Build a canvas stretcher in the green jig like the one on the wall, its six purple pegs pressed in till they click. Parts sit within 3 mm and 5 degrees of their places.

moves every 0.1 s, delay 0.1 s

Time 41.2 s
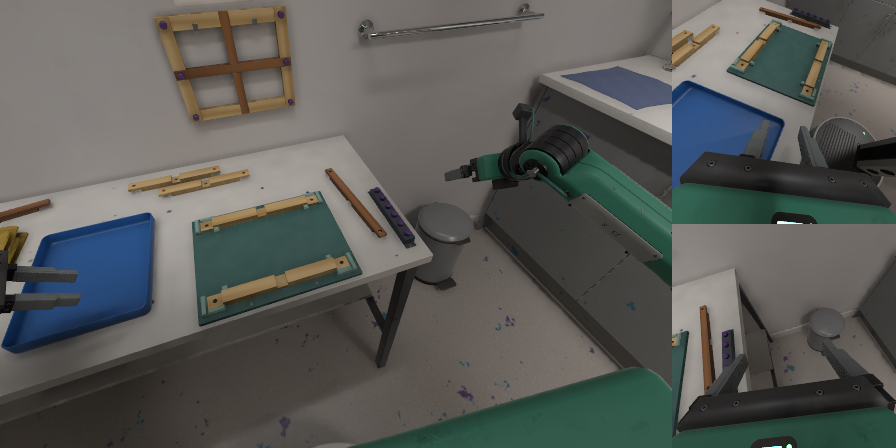C546 R579608393484570570598501522110e643596285 L393609318560568542556501417043e338561205

B508532500
B509537500
R499499499 B510543500
B512548500
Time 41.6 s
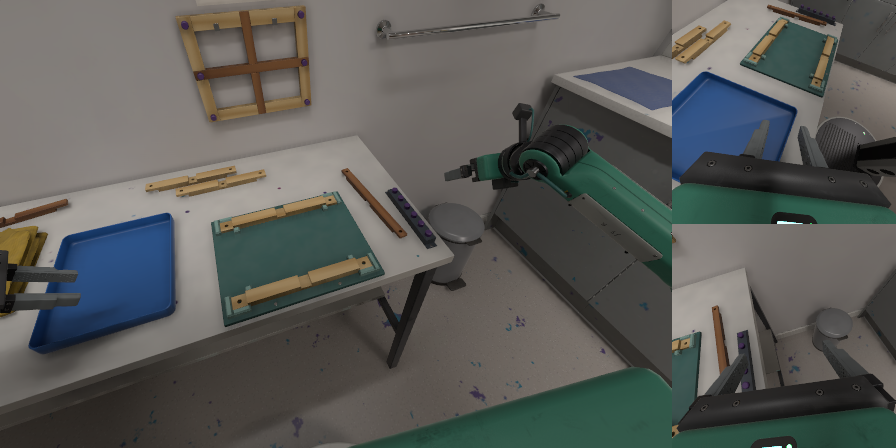C546 R579608393484570570598501522110e644596285 L393609318561568542556500417043e338561205

B513553500
B514557500
B515561500
B516563500
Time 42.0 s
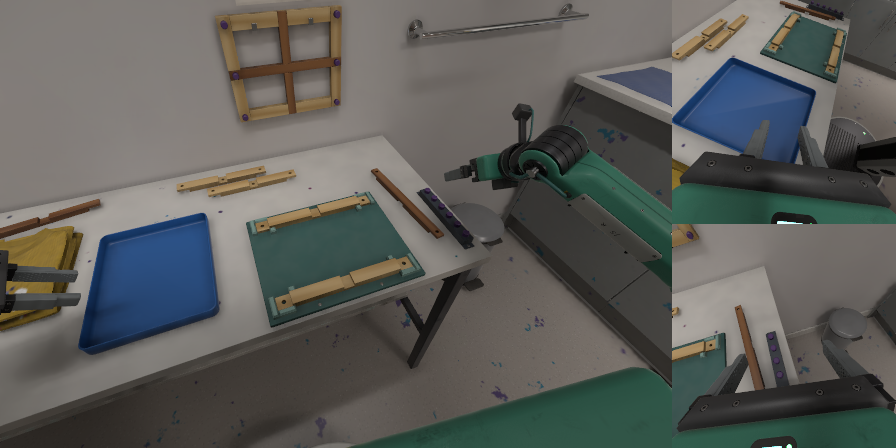C546 R579608393484570570598501522110e644597285 L393609318561568541556500417043e338561205

B516566500
B517567500
B517569500
B517569500
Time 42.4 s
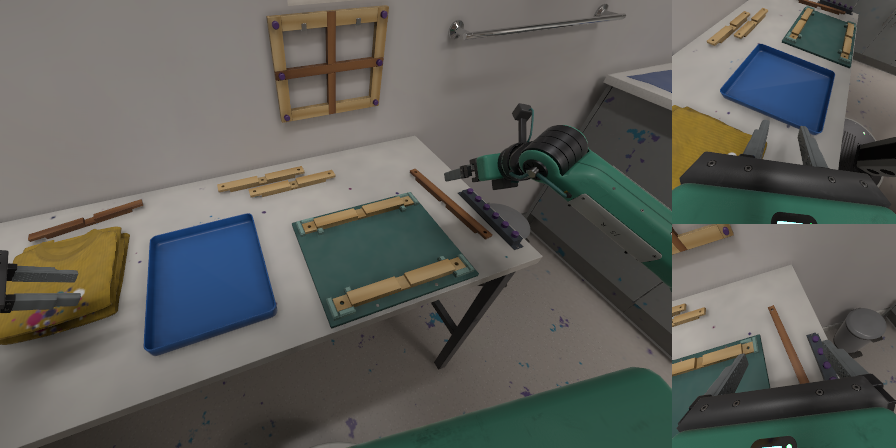C546 R579608393484570570598500522110e644597285 L393609318561568542556500417043e339561205

B517569500
B517568500
B517568500
B516565500
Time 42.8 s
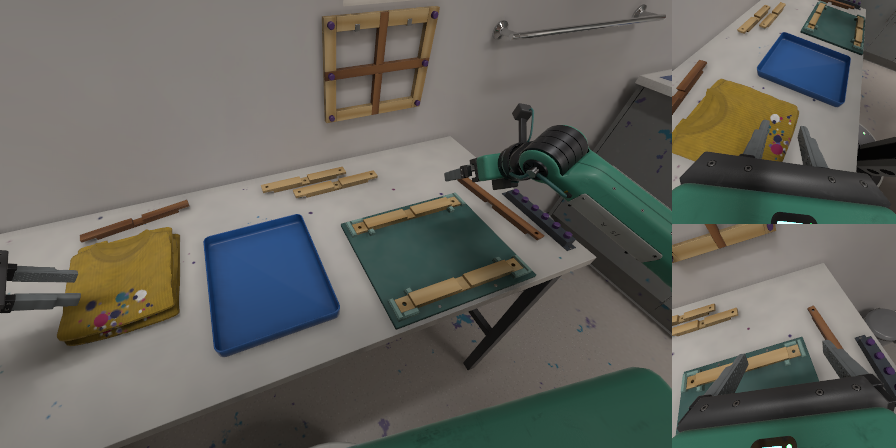C546 R579608393484570570598500522110e644596285 L393609318561568542556500417043e339561205

B515562500
B514558500
B514555500
B513550500
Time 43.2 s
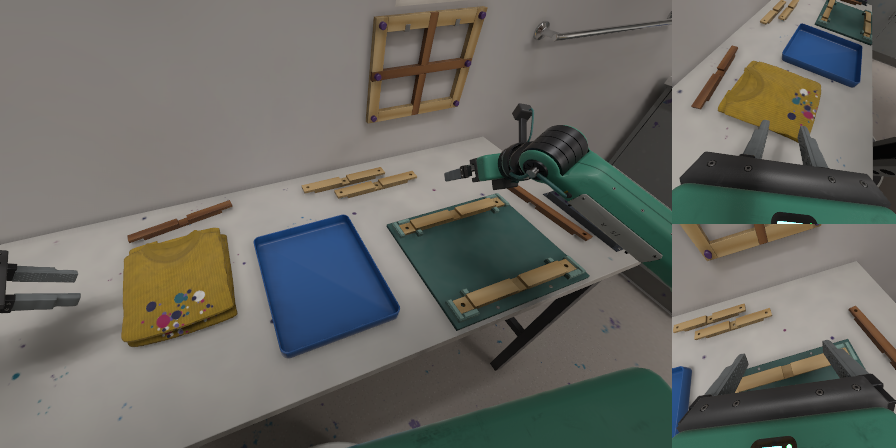C546 R579608392484570570598500522110e644596285 L394609318561568541556500417043e339561205

B511545500
B510540500
B508534499
B507528500
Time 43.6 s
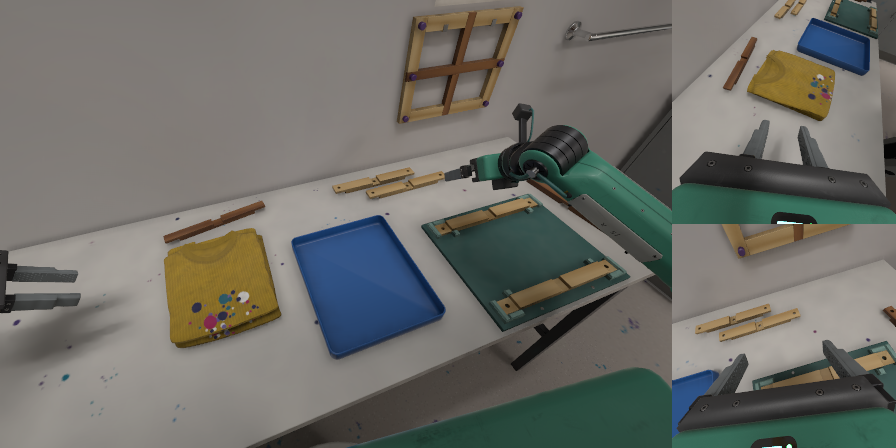C546 R579608392484570570598500522110e645596285 L394609318561568541556500417043e339561205

B505522500
B504515500
B502508500
hold
